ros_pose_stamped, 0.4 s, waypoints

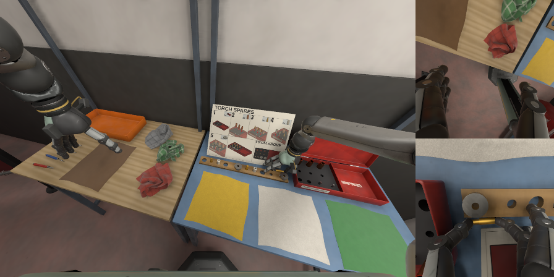R 543 -391 20, 0 4 -100, 17 98 4, 39, tips 0 -31 145, 23 81 143, 0 26 147, -23 79 145. L 421 364 334, 0 1 -100, 1 -100 -1, 126, tips 0 76 145, 23 -74 147, 0 -74 147, -23 -74 147. Base. Head 0 45. Camera 136 0 669, 70 0 -71, 0 -100 0
right_pose: {position: {x: 0.5428, y: -0.3906, z: 0.0204}, orientation: {x: -0.086, y: -0.996, z: -0.020, w: 0.001}}
right_gripper: {position: 0.0390}
right_thumb: {thumb_x: 0.0000, thumb_y: -0.0309, thumb_z: 0.1449}
right_index: {index_x: 0.0230, index_y: 0.0806, index_z: 0.1435}
right_middle: {middle_x: 0.0000, middle_y: 0.0259, middle_z: 0.1467}
right_ring: {ring_x: -0.0230, ring_y: 0.0788, ring_z: 0.1446}
left_pose: {position: {x: 0.4209, y: 0.3638, z: 0.3342}, orientation: {x: -1.000, y: -0.003, z: -0.001, w: 0.003}}
left_gripper: {position: 0.1261}
left_thumb: {thumb_x: 0.0000, thumb_y: 0.0757, thumb_z: 0.1449}
left_index: {index_x: 0.0230, index_y: -0.0741, index_z: 0.1465}
left_middle: {middle_x: 0.0000, middle_y: -0.0741, middle_z: 0.1465}
left_ring: {ring_x: -0.0230, ring_y: -0.0741, ring_z: 0.1465}
base: {forward: 0.0000, left: 0.0000, turn_left: 0.000}
head: {pan: 0.000, tilt: 0.785}

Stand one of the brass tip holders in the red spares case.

right_pose: {position: {x: 0.5428, y: -0.3906, z: 0.0284}, orientation: {x: -0.082, y: -0.996, z: -0.020, w: 0.001}}
right_gripper: {position: 0.0245}
right_thumb: {thumb_x: 0.0000, thumb_y: -0.0216, thumb_z: 0.1431}
right_index: {index_x: 0.0230, index_y: 0.0772, index_z: 0.1451}
right_middle: {middle_x: 0.0000, middle_y: 0.0128, middle_z: 0.1434}
right_ring: {ring_x: -0.0230, ring_y: 0.0783, ring_z: 0.1453}
left_pose: {position: {x: 0.4206, y: 0.3631, z: 0.3349}, orientation: {x: -1.000, y: 0.001, z: 0.001, w: 0.000}}
base: {forward: -0.0005, left: -0.0004, turn_left: 0.000}
